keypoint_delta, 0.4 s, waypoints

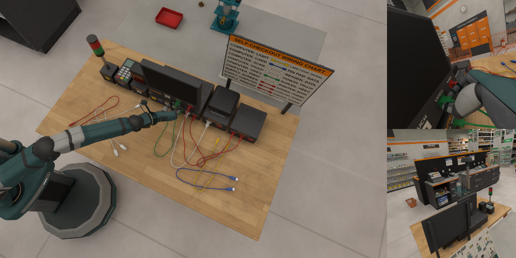R -89 1097 535, 35 45 82, 92 0 -39, 6, tips 15 33 124, 15 63 125, 7 45 63. Base. Camera 2088, 0 94 35, 100 0 0

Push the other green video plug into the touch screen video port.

R500498500495501503506500499t500496500i500503500m500499500 B500500500
